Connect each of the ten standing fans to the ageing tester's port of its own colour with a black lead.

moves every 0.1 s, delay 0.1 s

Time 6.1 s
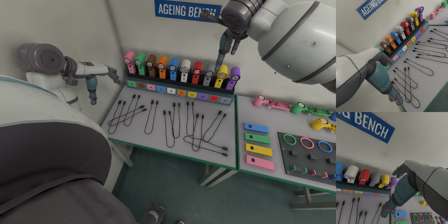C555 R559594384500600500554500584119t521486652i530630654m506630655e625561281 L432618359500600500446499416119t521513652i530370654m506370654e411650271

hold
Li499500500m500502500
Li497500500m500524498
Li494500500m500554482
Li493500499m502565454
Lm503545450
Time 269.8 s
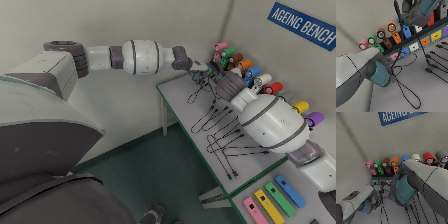C555 R565629391470571564590500543000t524549633i528565636m509556578e623609251 L547655416507599511413512453000t522452653i524430655m509445580e415576363

R514524507500494500500e506500490 L501491521522526518500
R512524510501493500500e504500493 L501492520522525518500
R511524513501493500500e502500497 L501493519522525519500
R511522516500494500500e500499501 L501493519523525519500
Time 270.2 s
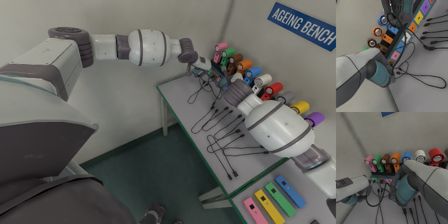C555 R570639395464571561586500551000t524549633i528565636m509556578e625609249 L547651425492590542401497489000t522452653i524430655m509445580e422569367

R509521519500494500500e498498506 L502495518522525518500
R507520521500494500500e497497509 L501497517522525518500
R506518522500495500500e495497512 L502498517522525518500
R505516523500495500500e494496514 L503498516523526518500
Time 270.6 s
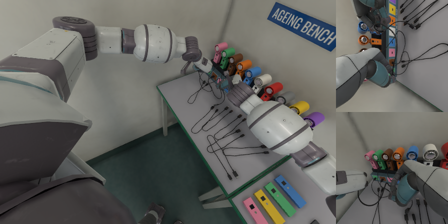C555 R573648402459571557581500558000t524549633i528565636m509556578e624608252 L547648434492570571407470519000t522452653i524430655m509445580e427563370

R503515524500495500500e492496517 L504500515523525518500
R502515525500495500500e491495518 L504502515522525518500
R501513526501495500500e489495520 L505505514522525519500
R501511526501496500500e489494520 L506506513522525518500
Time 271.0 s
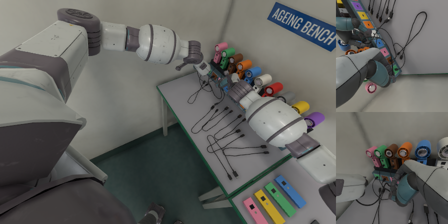C555 R574654412455571554577500564000t524549633i528565636m509556578e620605259 L549647441507543590429439535000t522452653i524430655m509445580e431560371

R501509522500497500500e489495519 L507508512522525518500
R499507518500497500500e491496516 L508508513522525518500
R499505513500498500500 L510506515523525518500
R500504508 L512507517522525518500
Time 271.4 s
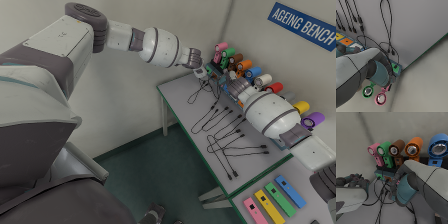C555 R574658420452571552573500568000t524549633i528565636m509556578e616603266 L554649447533519593460414532000t522452653i524430655m509445580e437558372

R501501504 L520509519520522516500
R500499502 L528509521516518513500
L532508520509510507500
L532505518
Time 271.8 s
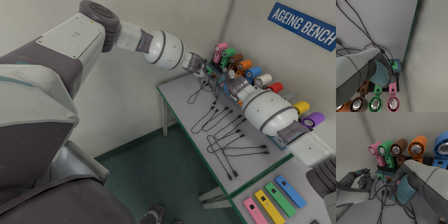C555 R574659422452571552573500568000t524549633i528565636m509556578e616603267 L563652455556505582487402515000t522452653i524430655m509445580e450559373

L525503513500500500500
L517502509
L508500505
hold
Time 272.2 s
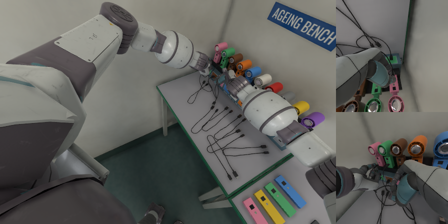C555 R574659422452571552573500568000t524549633i528565636m509556578e615603267 L572653460557505582488402514000t522452653i524430655m509445580e460560373

hold
hold
hold
hold
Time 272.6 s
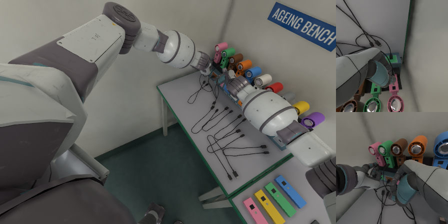C555 R574659422452571552573500568000t524549633i528565636m509556578e616603267 L573653460557505582488402515000t522452653i524430655m509445580e460559373

hold
L502500500499500502500
L503500501499501504500
L505498502499501503500
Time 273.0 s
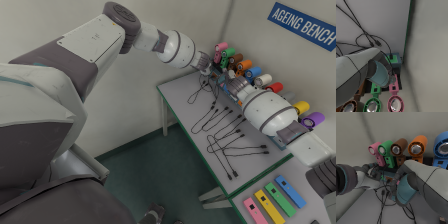C555 R574659422452571552573500568000t524549633i528565636m509556578e616603267 L574653460557506582489402515000t522452653i524430655m509445580e463557373

L503500502499500503500
L503500502499500501500
L503499502
L502501502
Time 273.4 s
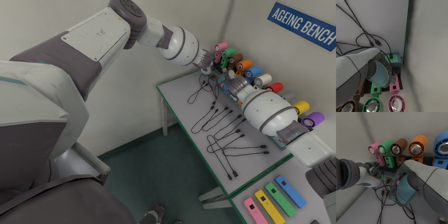C555 R574659422452571552573500568000t524549633i528565636m509556578e615603267 L575653461558509581492402516000t522452653i524430655m509445580e466555373

L503500501
L503499502
L504499502
L504500502
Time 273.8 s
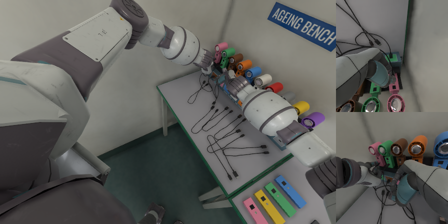C555 R574659422452571552573500568000t524549633i528565636m509556578e616603267 L576653461558509581492402516000t522452653i524430655m509445580e467555373

L504500502
hold
hold
L503500501502500502500t502482493i503518493m500499499
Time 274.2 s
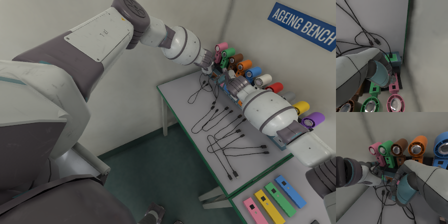C555 R574658422452571552573500568000t524549633i528565636m509556578e616603267 L576653462558509581492402516000t522452653i524430655m509445580e468555373

L504500501504500502500t502477491i504523490
L504500501499500499500t502476491
L504499502494500496500
L504499502498501499500t503476490e500502499
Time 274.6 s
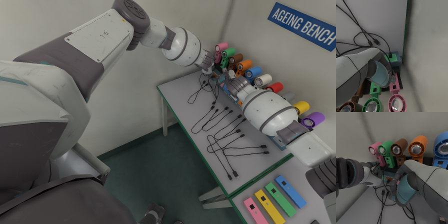C555 R574659422452571552573500568000t524549633i528565636m509556578e616603267 L576653461557509581492402516000t522451653i524431654m509444579e468554373

L504501502505501503500e498513498
L504501502501500501500e501507499
L505500502495500497500e505494500
L505498502499500499500
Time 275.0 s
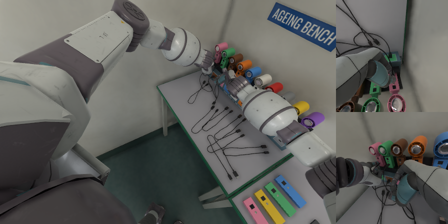C555 R574659422452571552573500568000t524549633i528565636m509556578e616603267 L576654462557510581492402517000t522451652i524430654m509444579e468556373

L505500501505501503500
L505501501501500501500
L505499502495500497500
L505499502499500499500
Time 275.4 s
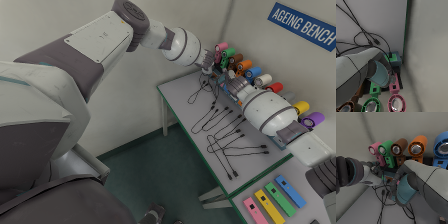C555 R574659422452571552573500568000t524549633i528565636m509556578e616603267 L577654462557509581494401516000t522451652i524430654m509444579e468557373

L505501502506501503500
L505502501504501502500
L504499502499500499500
L504498502497500498500
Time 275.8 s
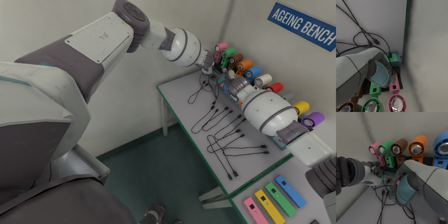C555 R574659422452571552573500568000t524549633i528565636m509556578e616603267 L577654462558508581494401515000t522451652i525430655m509444579e468557373

hold
hold
hold
L505500502503500501500t503471487i505529486
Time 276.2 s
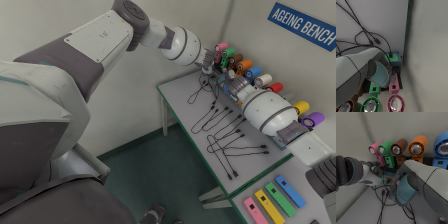C555 R574659422452571552573500568000t524549633i528565636m509556578e616603267 L577654462557509581493402517000t522451652i525430655m509444579e468556373

L505500502505500502500t504470486i506531485
L505500502499501499500
L505499502492501496500
L505498503498500498500t504469486
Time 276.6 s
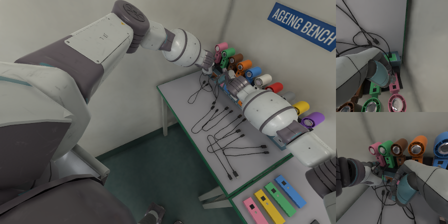C555 R574659422452571552573500568000t524549633i528565636m509556578e616603267 L577654462558509581493402516000t522450652i524430654m509444579e468556373

L505500502506500503500
L505501502502500501500
L505498503494500497500
L505499503498501499500
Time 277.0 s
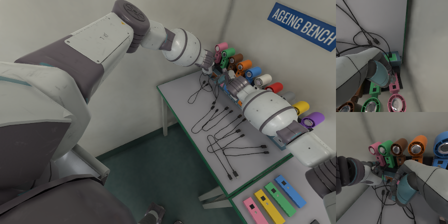C555 R574659422452571552573500568000t524549633i528565636m509556578e616603267 L577653462557509581492402516000t522450652i524430654m509444579e468556373

L506500502506501503500
L506501502502500501500
L506499503494500496500
L506499503498500498500
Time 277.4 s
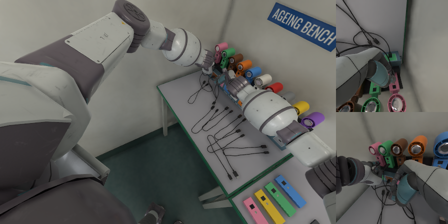C555 R574659422452571552573500568000t524549633i528565636m509556578e616603267 L577653462557509581493402517000t522450652i524430654m509444579e469556373

L506500503506501503500
L506501502502501501500
L505499502494500497500e505493501
L505499502498500499500e503500500
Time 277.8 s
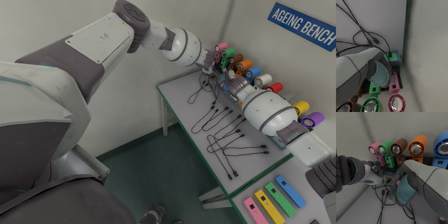C555 R574659422452571552573500568000t524549633i528565636m509556578e616603267 L577653462558509581492402517000t521450652i524430654m509444579e468557373

L505500502506500503500
L505500502502500501500
L505499502495500496500
L505499502499501499500
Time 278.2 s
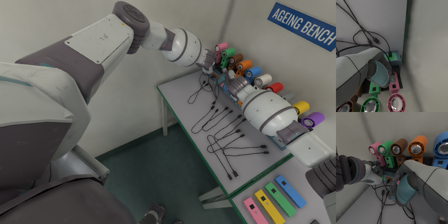C555 R574659422452571552573500568000t524549633i528565636m509556578e616603267 L578653462557510581493402517000t521450652i524430654m509444579e468557373

L505501502506501503500
L506500502502500501500
L506499503494500496500
L506499503498500499500
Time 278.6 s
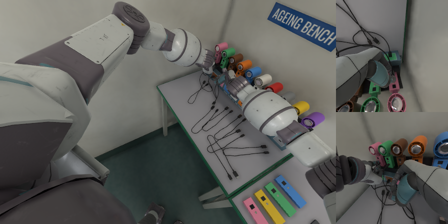C555 R574658422452571552573500568000t524549633i528565636m509556578e616603267 L578653462557509581493402516000t521450652i524430654m509444579e468557373

L506501503506501503500
L506500503502501501500
L506499503494501496500
L507499503498500499500
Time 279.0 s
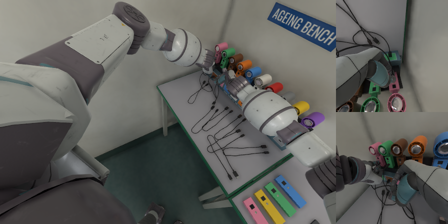C555 R574658422452571552573500568000t524549633i528565636m509556578e616603267 L578653463558510581493402517000t521450652i524430654m509444579e469557373

L507501503506500503500
L507500503502500501500
L506499503494501496500
L507499503495501497500
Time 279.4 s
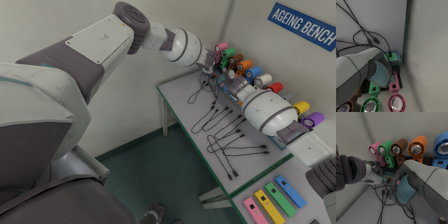C555 R574658422452571552573500568000t524549633i528565636m509556578e616603267 L578653463557510581493402517000t521450652i524430654m509444579e469557373

L507500503502500500500
hold
hold
L507500503501501500500
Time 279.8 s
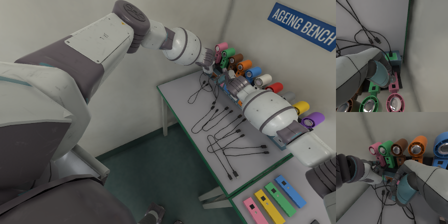C555 R574658422452571552573500568000t524549633i528565636m509556578e616603267 L578653463557509582492402517000t521450652i524430654m509444579e468558373

hold
hold
L505500502
L503500501
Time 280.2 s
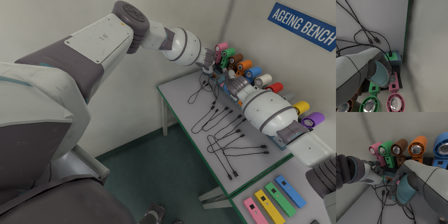C555 R574658422452571552573500568000t524549633i528565636m509556578e616603267 L578653463557509581492402516000t521450652i524430654m509444579e468559373

L501500500
L500500499
L499500499
L498500498
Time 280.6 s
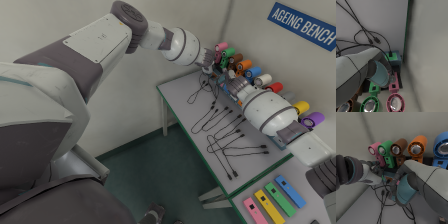C556 R574659422452571552573500568000t524549633i528565636m509556578e616603267 L577653462558509581492402516000t521450652i524430654m509444579e466559372

hold
hold
hold
L500500500
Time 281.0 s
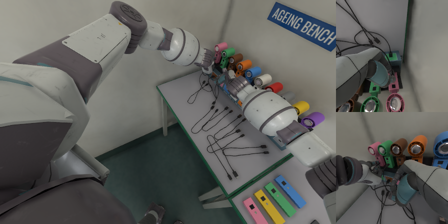C555 R574659422452571552573500568000t524549633i528565636m509556578e615603267 L577653462558509581492402516000t521451652i524430654m509444579e465559372

L501500501t504472488i505528487
Lt503481493i504519492m500500502
Lt501499499i500503498m500503506
L500500500t500512501i498491500m500503511
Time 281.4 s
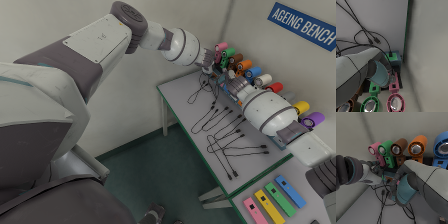C555 R574659422452571552573500568000t524549633i528565636m509556578e615603267 L577653462558509581492402516000t521451652i526430654m509445582e466559373

Lt500514501i497489501m500501511
Lt501513501i498489501m500499506
Lt500505500i499496500m500499503
hold
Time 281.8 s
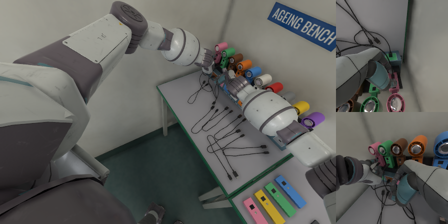C555 R574659422452571552573500568000t524549633i528565636m509556578e616603267 L577653462558509581492402516013t521466653i523419655m509446592e466559373

L500500498t500499500
L495496490
L489491481i500501500
L480481475
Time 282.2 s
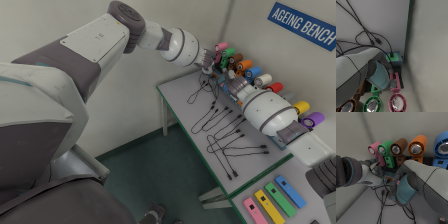C556 R574659422452571552573500568000t524549633i528565636m509556578e615603267 L575652458558509581492402516012t521465653i523419655m509446593e461558373

L474473472499499499500
L468469474494492495500
L468472478488485490500
L474483484483478486500
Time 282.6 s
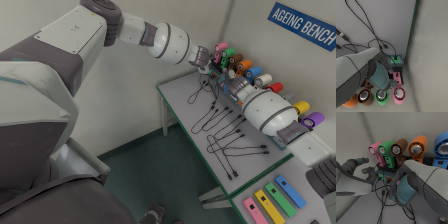C555 R574658422452571552573500568000t524549633i528565636m509556578e616603267 L563640448550512586484404523012t521465653i523420655m509446593e443552374

R500500500 L481494489480475484500
R497496500501500501500 L487502492479473483500
R493489500503500502500 L488503494479473483500
R488482499504500504500 L488504494479473483500
